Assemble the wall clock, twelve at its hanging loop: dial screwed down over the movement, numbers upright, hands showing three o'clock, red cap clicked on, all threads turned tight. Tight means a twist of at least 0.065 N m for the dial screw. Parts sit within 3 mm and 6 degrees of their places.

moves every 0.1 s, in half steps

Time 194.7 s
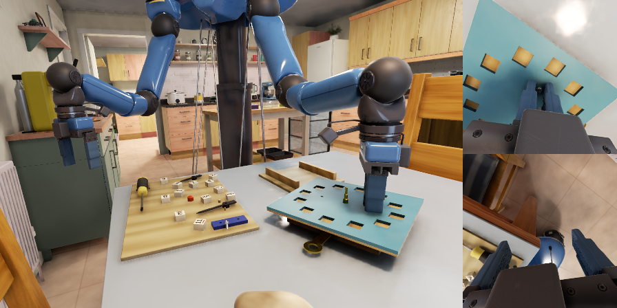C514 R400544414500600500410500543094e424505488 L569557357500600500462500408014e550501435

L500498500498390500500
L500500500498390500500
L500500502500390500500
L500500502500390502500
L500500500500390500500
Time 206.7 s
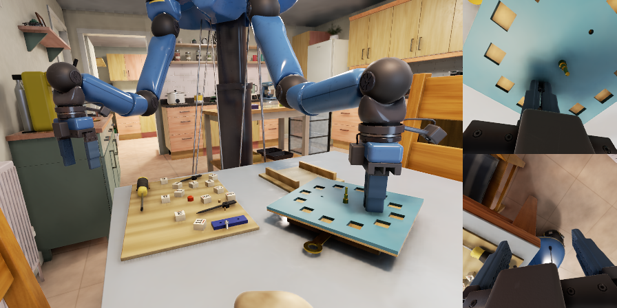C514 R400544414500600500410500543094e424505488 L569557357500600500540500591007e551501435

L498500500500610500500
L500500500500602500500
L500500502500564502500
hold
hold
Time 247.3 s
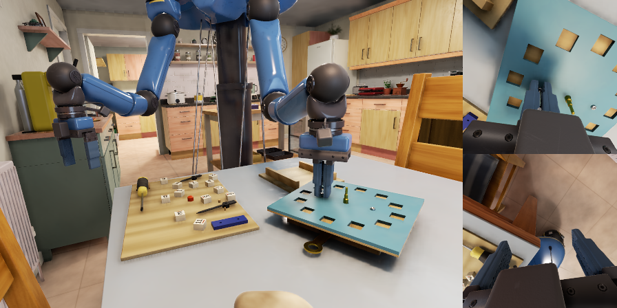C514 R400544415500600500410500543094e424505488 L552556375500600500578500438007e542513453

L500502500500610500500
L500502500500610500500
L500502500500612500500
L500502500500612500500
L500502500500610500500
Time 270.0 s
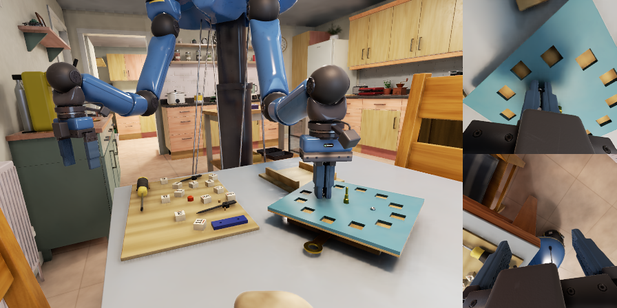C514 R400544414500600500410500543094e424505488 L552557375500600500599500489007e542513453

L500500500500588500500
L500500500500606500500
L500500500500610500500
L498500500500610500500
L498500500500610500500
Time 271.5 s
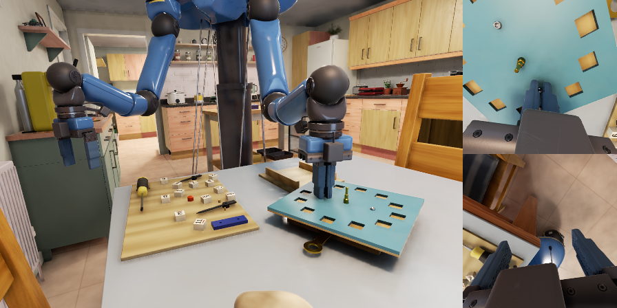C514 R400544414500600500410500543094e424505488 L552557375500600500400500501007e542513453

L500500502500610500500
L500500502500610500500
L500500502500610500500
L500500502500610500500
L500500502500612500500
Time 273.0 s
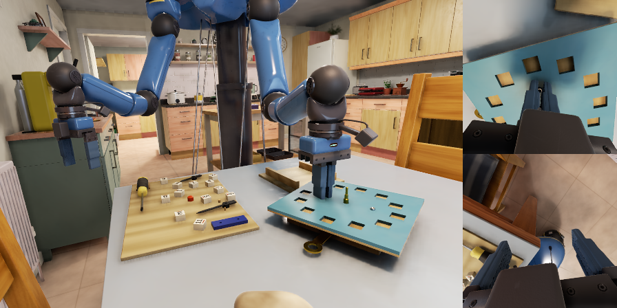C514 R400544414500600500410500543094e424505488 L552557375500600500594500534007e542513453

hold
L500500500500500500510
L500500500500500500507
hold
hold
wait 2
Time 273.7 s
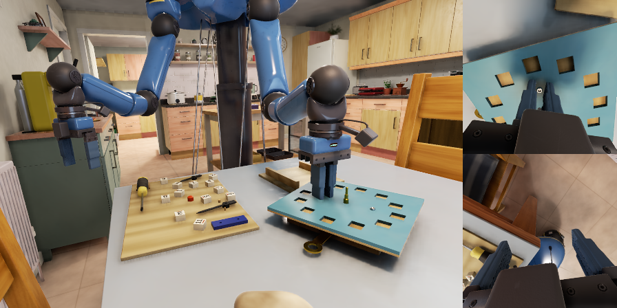C514 R400544414500600500410500543094e424505488 L552557375500600500594500534014e542513453

L500500500500476500500
L500500500500432500500
L500500500500400500500
L500500502500390500500
L500500502500390500500
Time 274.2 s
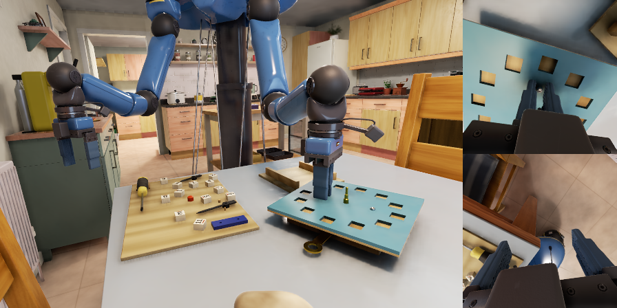C514 R400544414500600500410500543094e424505488 L552557375500600500563500578014e542513453

L500500502500390500500
L500500500500390500500
L500500500500390500500
L500500500500390500500
L500500500500388500500
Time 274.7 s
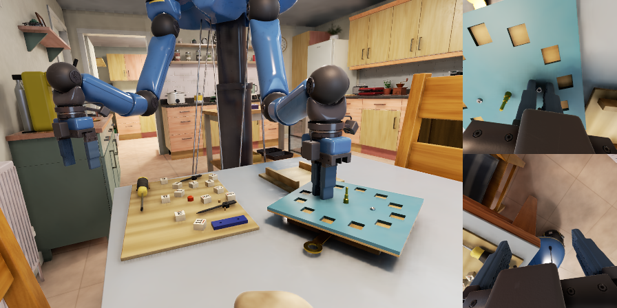C514 R400544414500600500410500543094e424505488 L552557375500600500465500594014e542513453

L500500500500388500500
L500500500500390500500
L500500500500390500500
L500500498500390500500
L500500498500390500500
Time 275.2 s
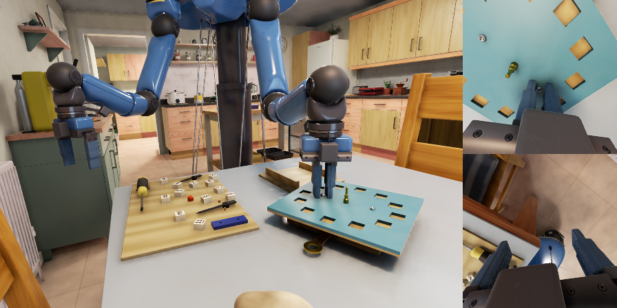C514 R400544415500600500410500543094e424505488 L552557375500600500400500506014e542513453

L500500500500388500500
L500500500500390500500
L500500500500390500500
L500500500500390500500
L500500502500388500500
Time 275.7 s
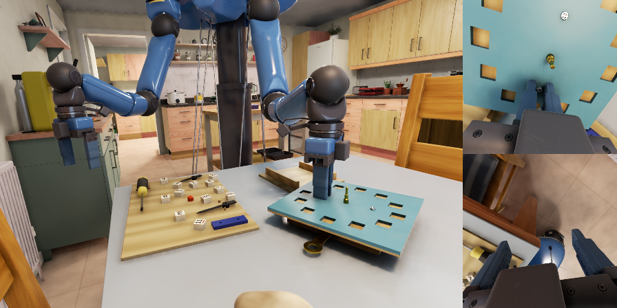C514 R400544414500600500410500543094e424505488 L552557375500600500445500417014e542513453

L500500502500388500500
L500500500500390500500
L500500500500390500500
L502500500500390500500
L502500500500390500500
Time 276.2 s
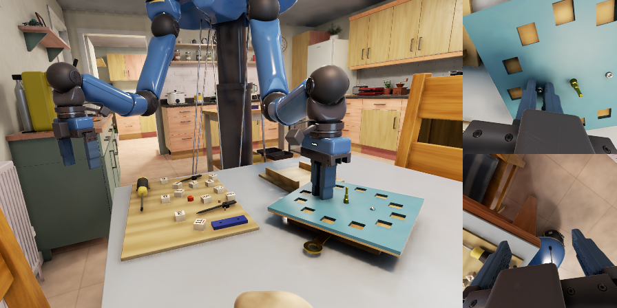C514 R400544414500600500410500543094e424505488 L552557375500600500544500410014e542513453

L500500502500390500500
L500500502500388500500
L500500500500390500500
L500500500500414500500
L500500500500458500500
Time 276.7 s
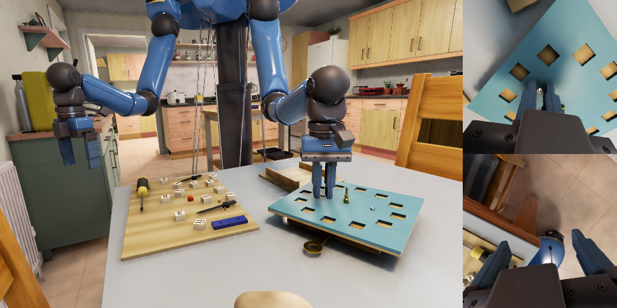C514 R400544414500600500410500543094e424505488 L552557375500600500599500486014e542513453

hold
hold
L500500500500500500486
hold
hold
hold
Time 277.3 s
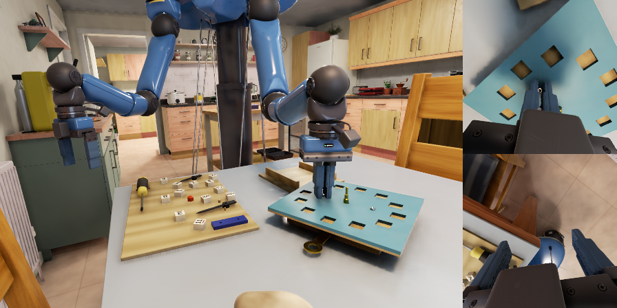C514 R400544414500600500410500543094e424505488 L552557375500600500600500491008e542513453

hold
hold
L500500500500526500500
L500500500500570500500
L500500500500600500500
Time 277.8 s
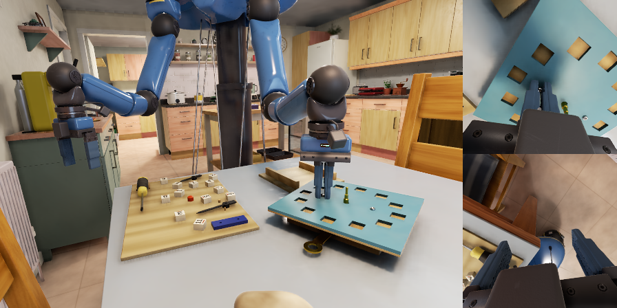C514 R400544414500600500410500543094e424505488 L552557375500600500591500458007e542513453

L500500500500608500500
L500500500500610500500
L500500500500612500500
L500500500500612500500
L500500500500610500500
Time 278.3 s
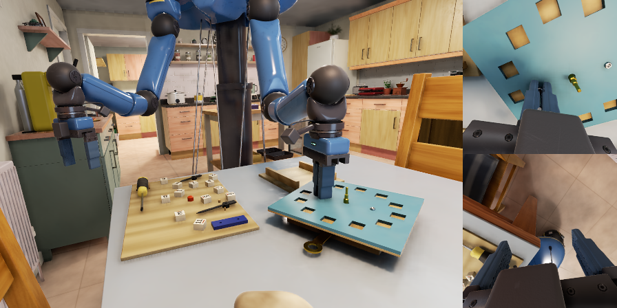C514 R400544414500600500410500543094e424505488 L552557375500600500510500400007e542513453

L500500502500610500500
L500500502500610500500
L500500502500610500500
L500500500500612500500
L500500500500610500500
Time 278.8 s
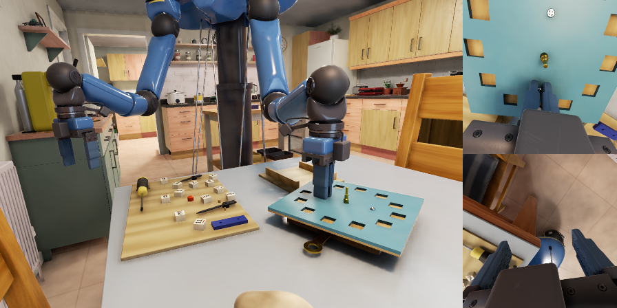C514 R400544414500600500410500543094e424505488 L552557375500600500419500442007e542513453

L500500500500610500500
L500500502500610500500
L500500502500610500500
L500500502500610500500
L500500502500612500500
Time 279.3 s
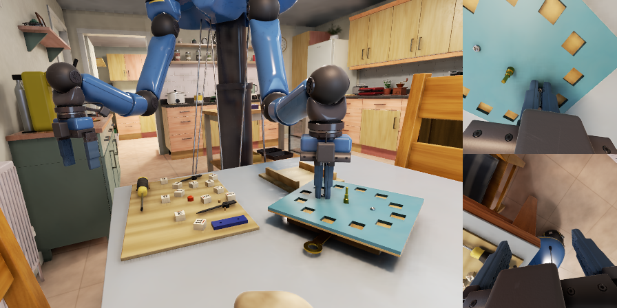C514 R400544414500600500410500543094e424505488 L552557375500600500409500541007e542513453

L500500500500612500500
L500500500500610500500
L500500500500610500500
L500500502500610500500
L500500502500610500500
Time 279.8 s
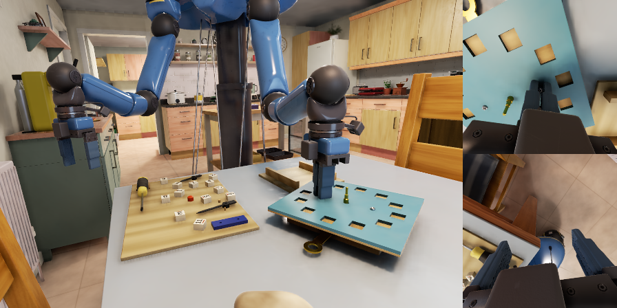C514 R400544414500600500410500543094e424505488 L552557375500600500489500599007e542513453

L500500502500612500500
L500500502500612500500
L500500500500610500500
L500500500500610500500
L500500500500610500500
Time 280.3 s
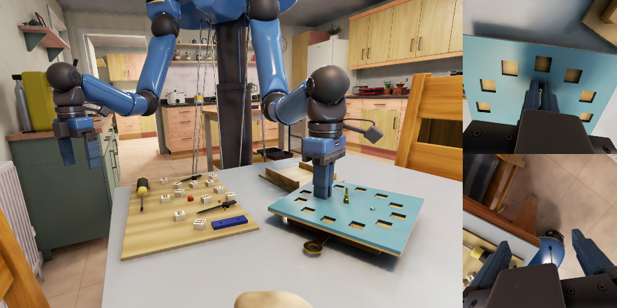C514 R400544414500600500410500543094e424505488 L552557375500600500581500559007e542513453

L500500502500586500500
L500500502500542500500
hold
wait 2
L500500500500500500510
L500500500500500500507
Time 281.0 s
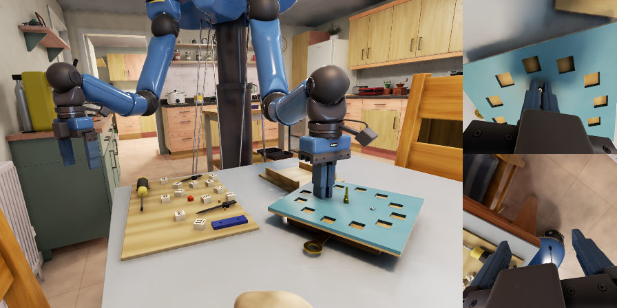C514 R400544414500600500410500543094e424505488 L552557375500600500594500534007e542513453

hold
hold
L500500500500486500500
L500500500500444500500
L500500500500406500500
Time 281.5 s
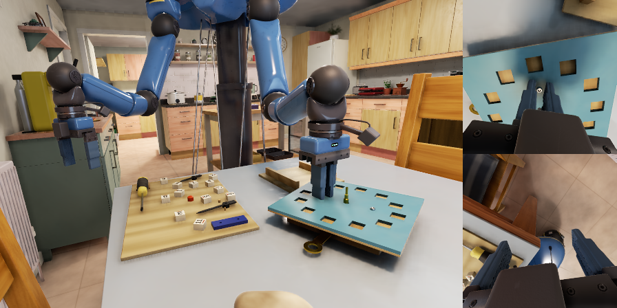C514 R400544414500600500410500543094e424505488 L552557375500600500586500551014e542513453

L500500500500392500500
L500500500500390500500
L500500500500390500500
L500500500500390500500
L498500500500390500500
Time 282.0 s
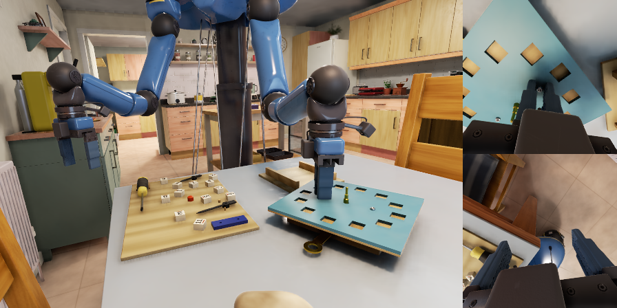C514 R400544414500600500410500543094e424505488 L552557375500600500511500599014e542513453

L498500500500390500500
L500500502500390500500
L500500500500390500500
L502500500500388500500
L500500500500388500500
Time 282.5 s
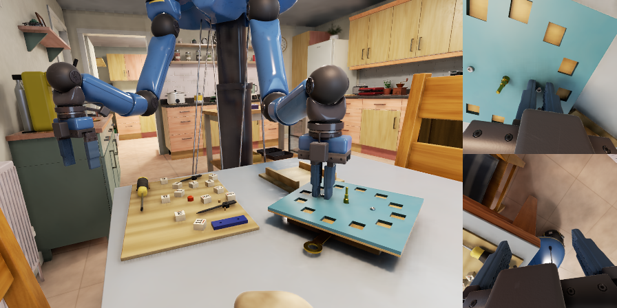C514 R400544415500600500410500543094e424505488 L552557375500600500414500551014e542513453

L500500500500390500500
L500500500500390500500
L500500500500390500500
L500500500500390500500
L500500500500390500500
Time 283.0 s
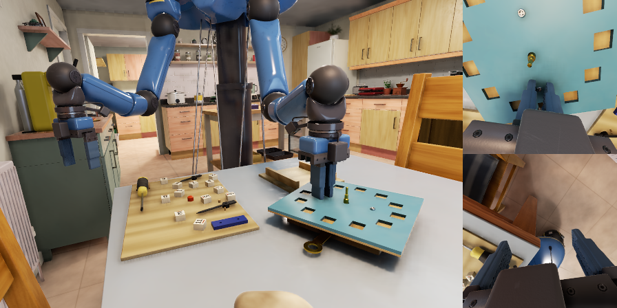C514 R400544414500600500410500543094e424505488 L552557375500600500413500451014e542513453

L502500500500390500500
L502500500500390500500
L500500500500388500500
L500500500500390500500
L500500500500390500500
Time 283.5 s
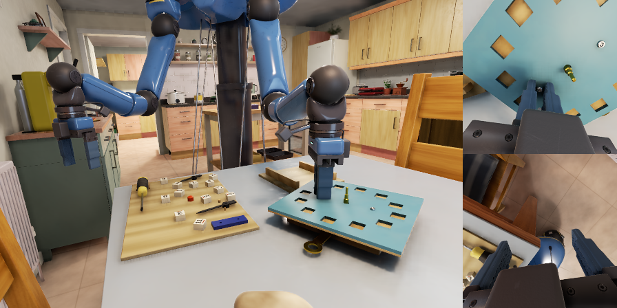C514 R400544414500600500410500543094e424505488 L552557375500600500498500400014e542513453

L500500500500390500500
L500500502500390500500
L500500502500388500500
L500500500500388500500
L500500500500390500500
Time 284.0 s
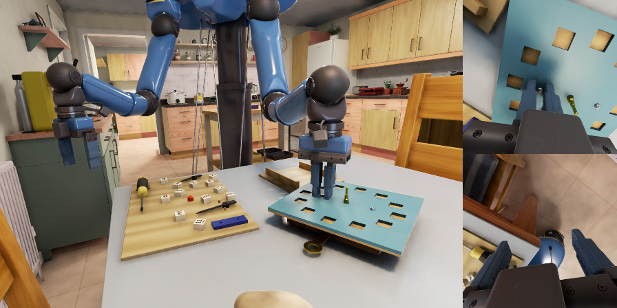C514 R400544414500600500410500543094e424505488 L552557375500600500580500440014e542513453

L500500500500404500500
L500500502500444500500
hold
hold
L500500500500500500486
hold
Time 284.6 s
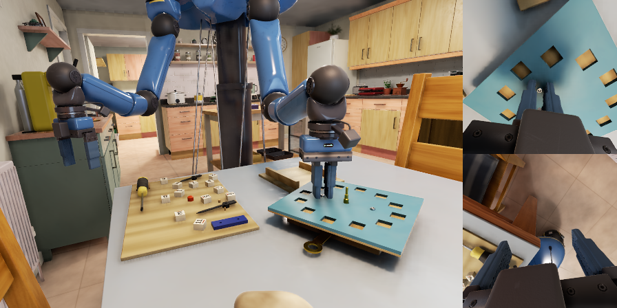C514 R400544414500600500410500543094e424505488 L552557375500600500600500491014e542513453

hold
hold
hold
hold
L500500500500514500500
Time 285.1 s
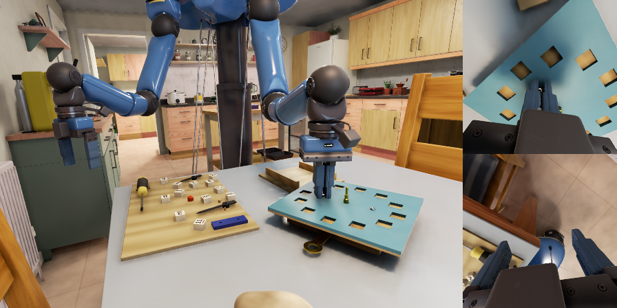C514 R400544414500600500410500543094e424505488 L552557375500600500599500490007e542513453

L500500500500556500500
L500500500500594500500
L500500500500608500500
L500500500500610500500
L498500500500610500500
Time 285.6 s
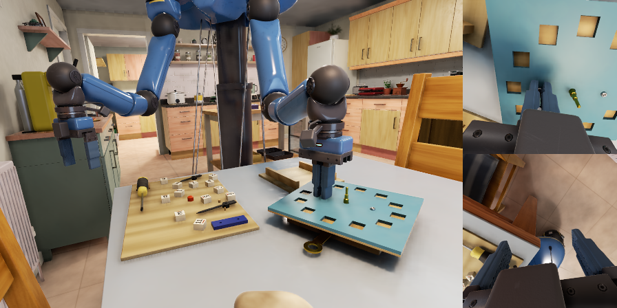C514 R400544414500600500410500543094e424505488 L552557375500600500563500422007e542513453

L498500500500610500500
L498500500500612500500
L498500500500612500500
L498500500500610500500
L498500502500610500500
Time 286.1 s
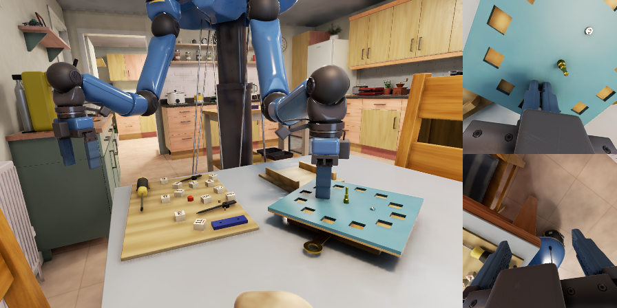C514 R400544414500600500410500543094e424505488 L552557375500600500455500411007e542513453

L498500502500612500500
L498500502500610500500
L498500502500610500500
L498500502500610500500
L498500502500612500500
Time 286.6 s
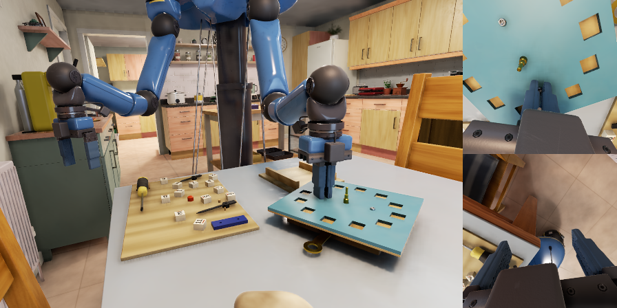C514 R400544414500600500410500543094e424505488 L552557375500600500401500483007e542513453

L500500502500610500500
L500500502500610500500
L500500502500610500500
L500500502500610500500
L500500502500610500500
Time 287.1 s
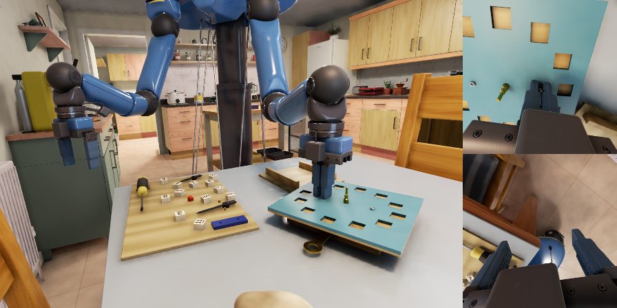C514 R400544414500600500410500543094e424505488 L552557375499600500444500583007e542513453

L500500502500612500500
L500500502500612498500
L500500502500610498500
L500500500500610500500
L500500500500610500500
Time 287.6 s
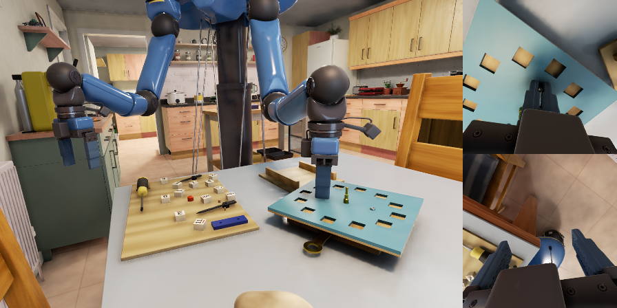C514 R400544414500600500410500543094e424505488 L552557375500600500534500594007e542513453

L500500500500610500500
L500500500500610500500
L500500500500598500500
L500500500500556500500
hold
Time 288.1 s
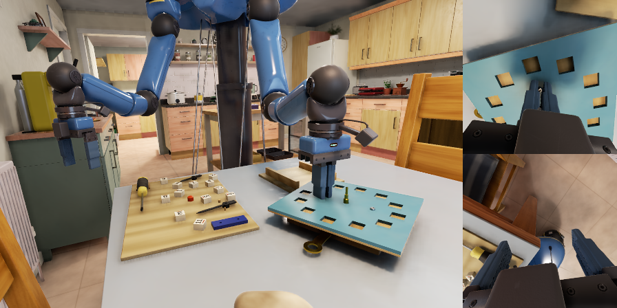C514 R400544414500600500410500543094e424505488 L552557375500600500594500534007e542513453

hold
L500500500500500500510
L500500500500500500507
hold
hold
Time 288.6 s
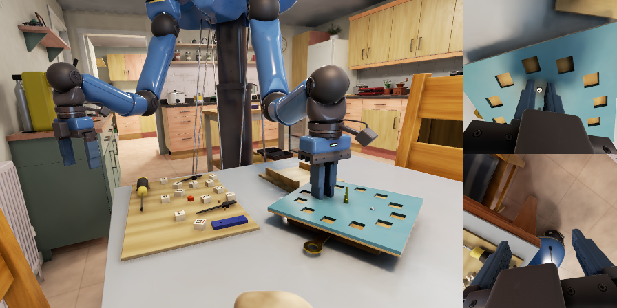C514 R400544414500600500410500543094e424505488 L552557375500600500594500534014e542513453

hold
L500500500500468500500
L500500500500422500500
L500500500500396500500
L500500502500390500500
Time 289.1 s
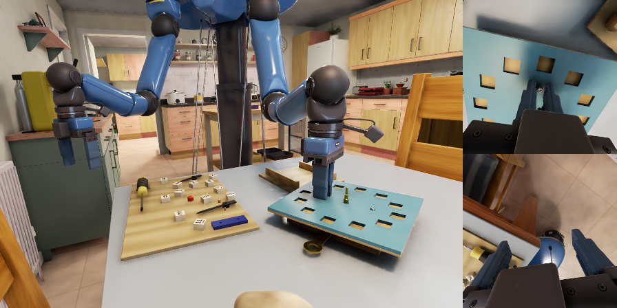C514 R400544414500600500410500543094e424505488 L552557375500600500559500580014e542513453

L500500502500390500500
L500500500500388500500
L500500500500390500500
L500500500500390500500
L500500500500390500500
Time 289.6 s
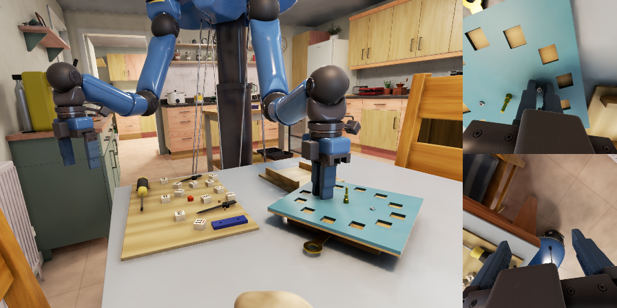C514 R400544414500600500410500543094e424505488 L552557375500600500460500592014e542513453

L500500500500390500500
L500500500500388500500
L500500500500390500500
L500500500500390500500
L500500500500390500500
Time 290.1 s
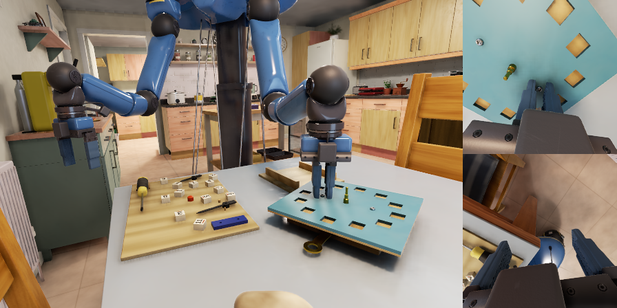C514 R400544414500600500410500543094e424505488 L552557375500600500401500512014e542513453

L500500500500388500500
L500500500500390500500
L500500500500390500500
L500500500500390500500
L502500500500390500500
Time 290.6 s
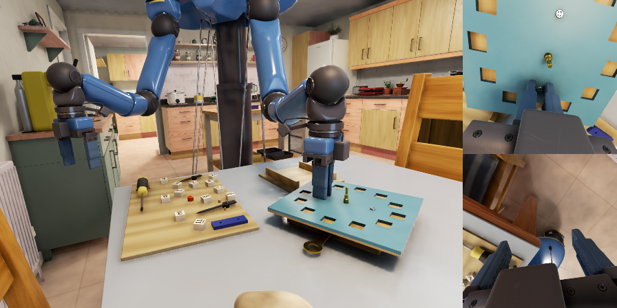C514 R400544414500600500410500543094e424505488 L552557375500600500440500420014e542513453

L502500500500390500500
L500500500500388500500
L500500500500388500500
L500500500500390500500
L500500500500390500500
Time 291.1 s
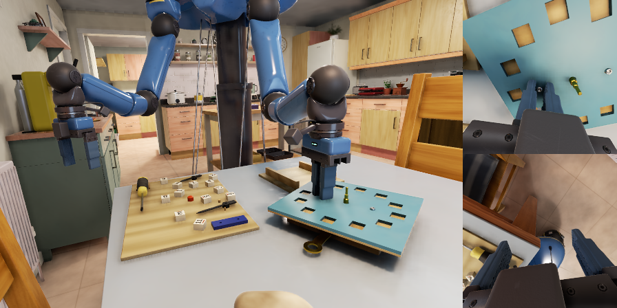C514 R400544414500600500410500543094e424505488 L552557375500600500539500408014e542513453

L500500502500390500500
L500500502500390500500
L500500502500390500500
L500500500500390500500
L500500500500422500500
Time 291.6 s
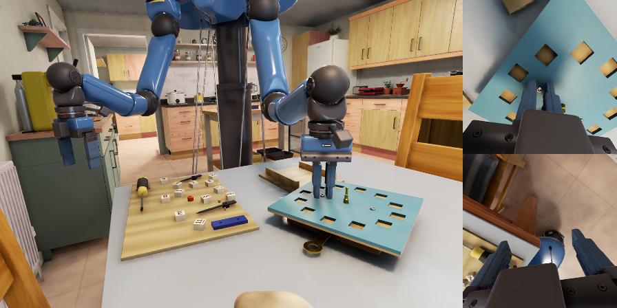C514 R400544414500600500410500543094e424505488 L552557375500600500599500484014e542513453

L500500500500468500500
hold
L500500500500500500486
hold
hold
hold
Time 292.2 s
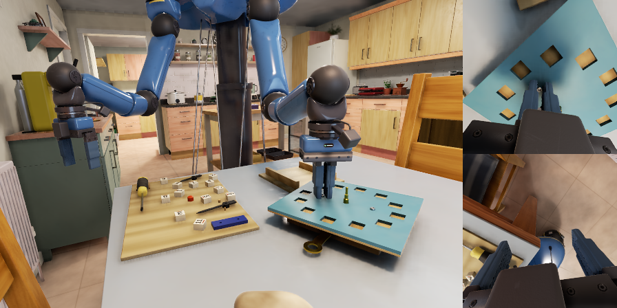C514 R400544414500600500410500543094e424505488 L552557375500600500600500491008e542513453

hold
hold
L500500500500502500500
L500500500500534500500
L500500500500578500500
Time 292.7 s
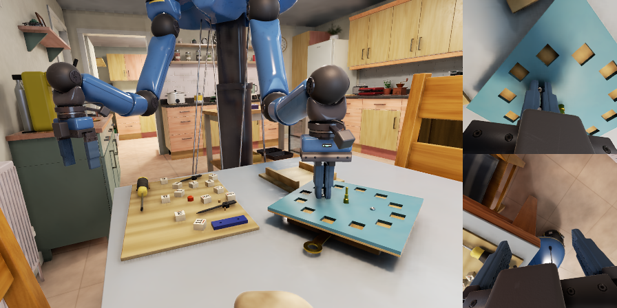C514 R400544414500600500410500543094e424505488 L552557375500600500596500473007e542513453

L500500500500602500500
L500500500500608500500
L500500500500610500500
L500500500500612500500
L500500500500612500500
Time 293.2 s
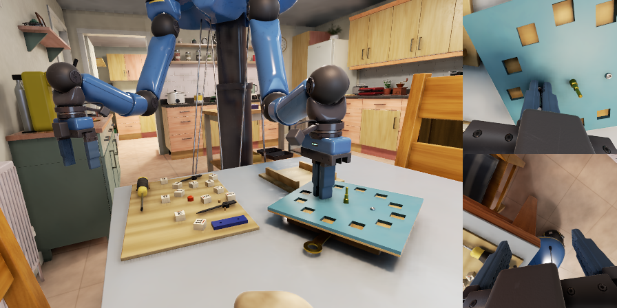C514 R400544414500600500410500543094e424505488 L552557375500600500526500403007e542513453

L500500500500610500500
L500500500500610500500
L500500500500612500500
L500500500500612500500
L500500500500610500500
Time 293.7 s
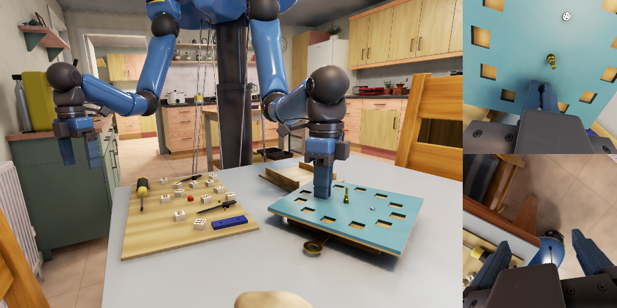C514 R400544414500600500410500543094e424505488 L552557375500600500430500429007e542513453

L500500500500610500500
L500500500500612500500
L500500500500612500500
L500500500500612500500
L500500500500612500500
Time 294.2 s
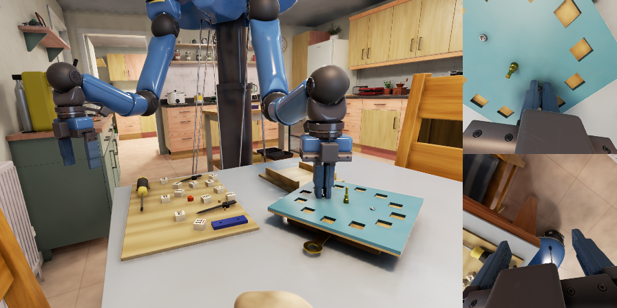C514 R400544414500600500410500543094e424505488 L552557375500600500403500525007e542513453

L500500500500612500500
L500500500500612500500
L500500500500610500500
L500500500500610500500
L500500500500612500500
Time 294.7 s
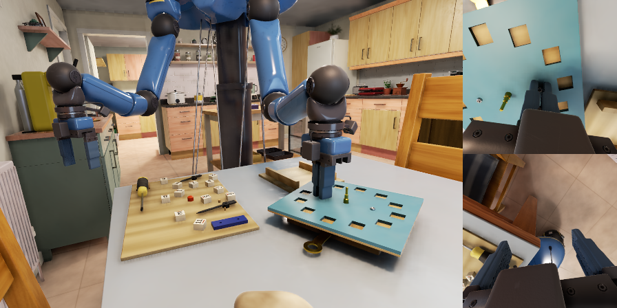C514 R400544414500600500410500543094e424505488 L552557375500600500463500593007e542513453

L500500500500612500500
L500500500500612500500
L500500500500610500500
L500500500500610500500
L500500500500612500500
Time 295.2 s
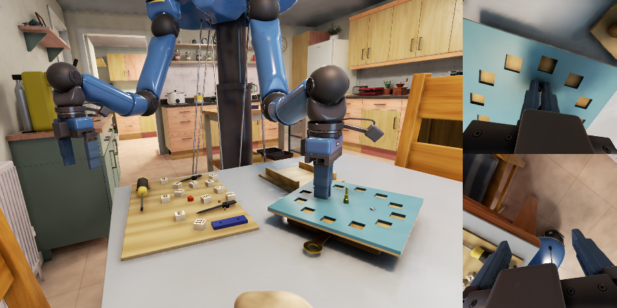C514 R400544414500600500410500543094e424505488 L552557375500600500569500572007e542513453

L500500500500610500500
L500500500500578500500
L500500500500534500500
hold
hold
L500500500500500500510
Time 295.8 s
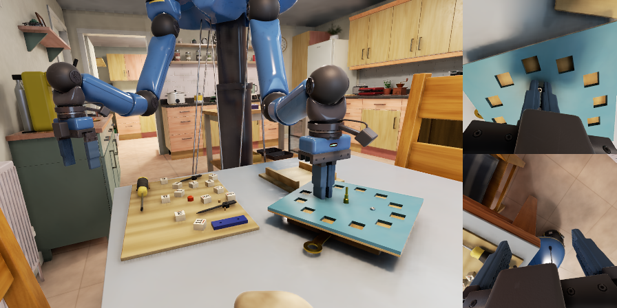C514 R400544414500600500410500543094e424505488 L552557375500600500594500534007e542513453

L500500500500500502508
hold
L500500500500500500500
L500496500
L498482500500494500500
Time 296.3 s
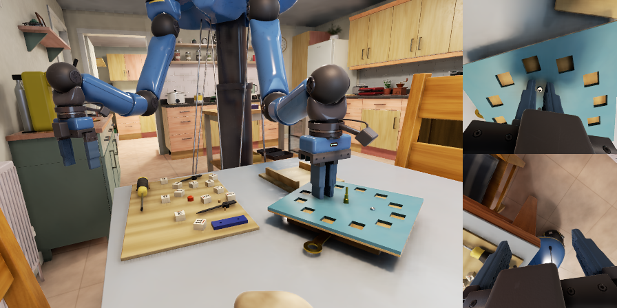C514 R400544414500600500410500543094e424505488 L552556375500600500594500534015e542513453

L495470503498488500517
L481468506498478500500
L468474513500468500500
L460482514500462500500
L456490515498462500500
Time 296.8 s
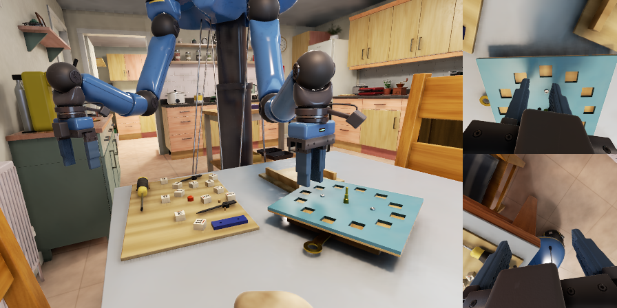C514 R400544414500600500410500543094e424505488 L546550377500600499583501555032e540513454

L454494516498462500500
L454496516498462500500
L453500518498462502500
L453500518498462502500
L454498516498462502500
